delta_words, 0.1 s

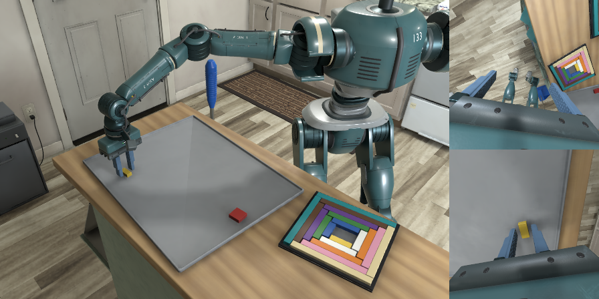R -290 717 885, 0 100 0, -66 0 -75, 30. L 597 420 672, 0 100 0, -99 0 -15, 110. Base. Camera 1602, 0 59 81, 100 0 0

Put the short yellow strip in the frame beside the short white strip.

R right 0 close 20 B500500500
